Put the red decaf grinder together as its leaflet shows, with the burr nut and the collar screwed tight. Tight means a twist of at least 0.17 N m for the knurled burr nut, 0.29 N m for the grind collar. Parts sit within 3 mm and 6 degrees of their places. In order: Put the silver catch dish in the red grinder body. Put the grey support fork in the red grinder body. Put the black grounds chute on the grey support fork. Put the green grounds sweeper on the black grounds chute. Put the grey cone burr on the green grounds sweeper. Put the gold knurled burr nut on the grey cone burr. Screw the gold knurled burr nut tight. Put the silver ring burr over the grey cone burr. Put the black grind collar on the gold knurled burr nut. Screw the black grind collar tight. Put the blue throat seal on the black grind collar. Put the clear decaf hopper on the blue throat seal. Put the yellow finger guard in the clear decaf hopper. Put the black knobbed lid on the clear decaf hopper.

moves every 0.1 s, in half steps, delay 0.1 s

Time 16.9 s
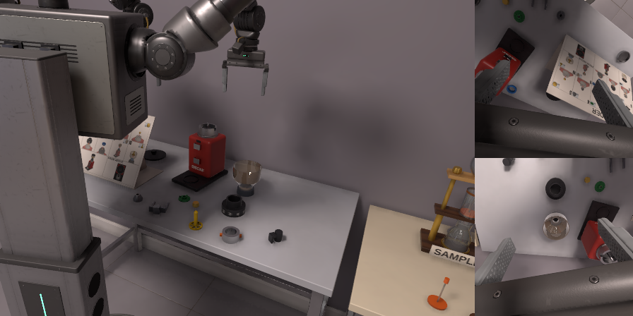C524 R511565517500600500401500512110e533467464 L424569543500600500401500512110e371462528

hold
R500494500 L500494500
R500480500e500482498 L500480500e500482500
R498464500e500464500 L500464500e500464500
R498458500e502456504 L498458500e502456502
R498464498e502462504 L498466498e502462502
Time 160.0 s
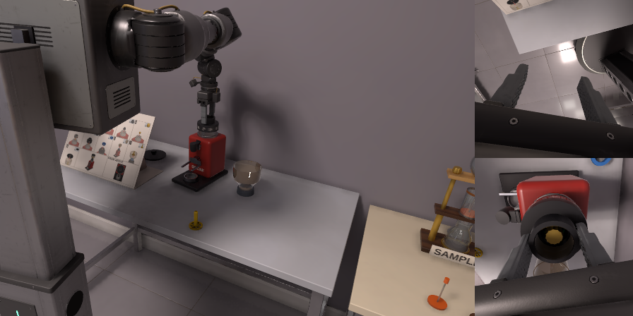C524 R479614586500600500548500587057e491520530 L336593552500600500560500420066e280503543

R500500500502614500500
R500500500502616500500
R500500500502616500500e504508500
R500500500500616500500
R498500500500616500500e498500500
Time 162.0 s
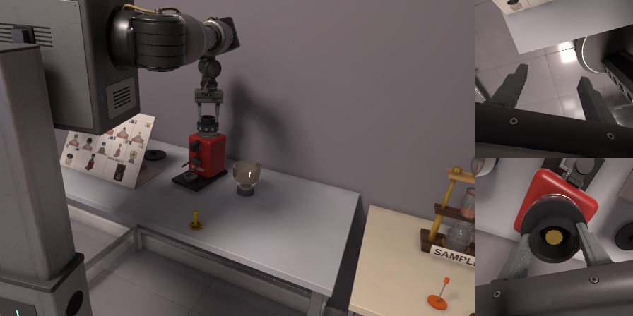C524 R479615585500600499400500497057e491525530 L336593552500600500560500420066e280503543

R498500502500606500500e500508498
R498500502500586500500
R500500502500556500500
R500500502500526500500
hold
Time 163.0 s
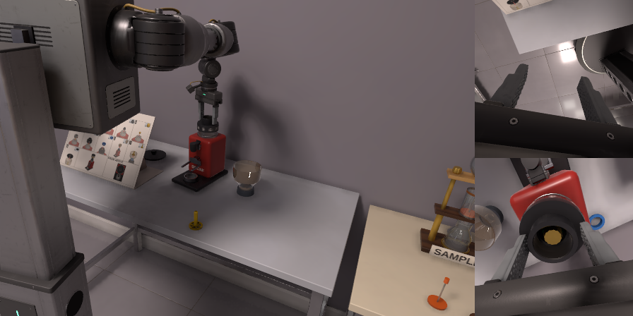C524 R479615586500600500425500567067e491528529 L336593552500600500560500420066e280503543

R500500498500494500500
R500498498500474500500
R502498500500446500500
R500500500500416500500
R500500500500394500500
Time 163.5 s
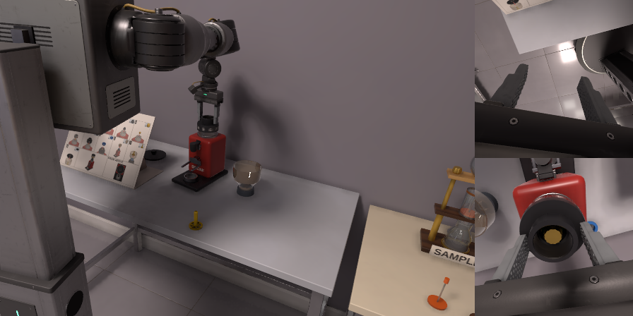C524 R479614586500600500410500544067e492527529 L336593552500600500560500420066e280503543

R500500500500384500500e496474504
R500498500500382500500
R500500498500382500500
R500500500500382500500
R500500500500382500500
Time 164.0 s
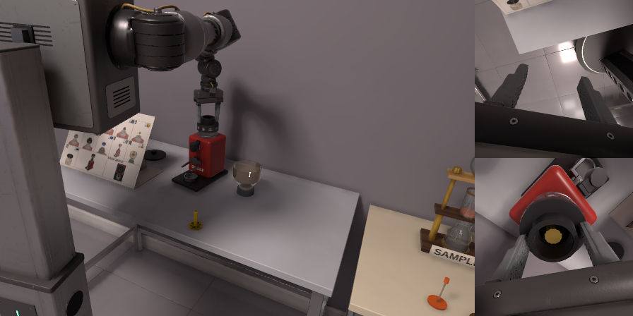C524 R479615586500600499416500445067e491521530 L336593552500600500560500420066e280503543

R502498500500382500500e500492502
R502500498500382500500e504500500
R502500500502382500500e506502496
R500500500502382500500e506500498
R500498500500382500500e502500502
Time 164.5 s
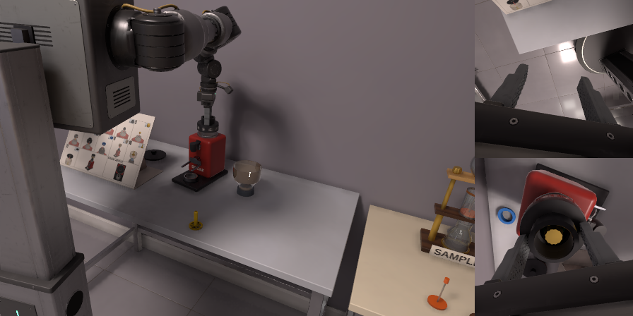C524 R479615586500600500507500400067e490519530 L336593552500600500560500420066e280503543

R500500500500380500500e500502500
R500500500500382500500
R500500500500382500500e502498502
R498498500500380500500e500500502
R500500498500382500500e504502502
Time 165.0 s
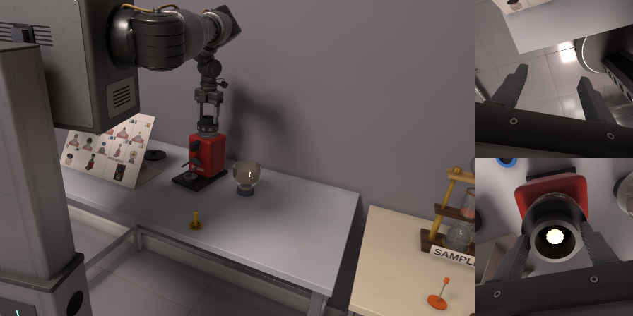C524 R479615586500600500591500458067e490519530 L336593552500600500560500420066e280503543

R500498500502382500500e504500498
R500500500500382500500e502502500
R500502500500384500500e500500502
R500504498500400500500
R500494502500426500494e498492502
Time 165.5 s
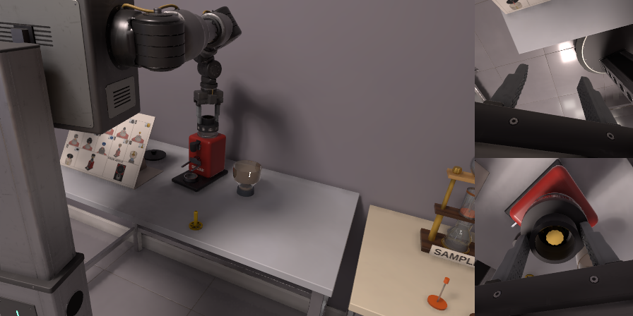C524 R479615586500600500582500557067e491519530 L336593552500600500560500420066e280503543

R500500498500460500500
R500500500
R502500500500498500494
hold
R500500500500500500494
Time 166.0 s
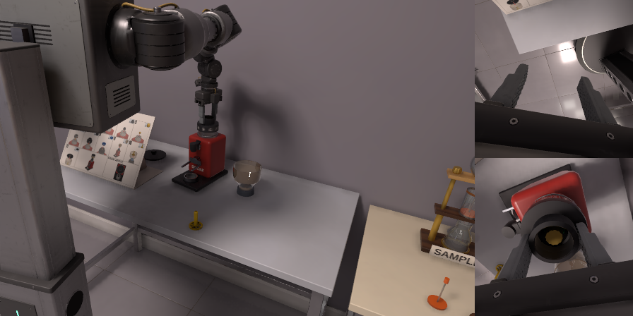C524 R479615586500600500565500576057e491518530 L336593552500600500560500420066e280503543

hold
R500500500500500500494
R500500500500504500500
R500500500500524500500
R500500500500548500500
R500500500500576500500
R500500500500596500500
R500500500500604500500
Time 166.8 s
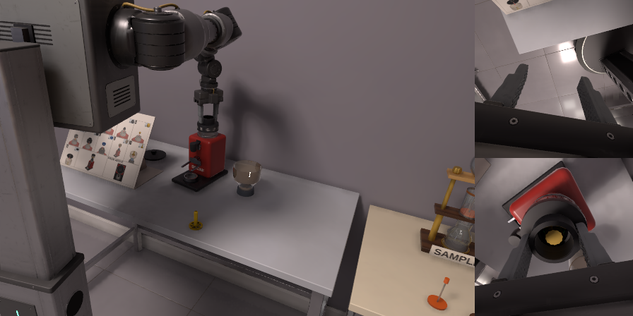C524 R479615586500600500586500552057e491520530 L336593552500600500560500420066e280503543

R500500500500606500500
R498500498500608500500
R498500498500608500500e502516496
R498500498500608500500e500506498
R498500498500606500500e498500498
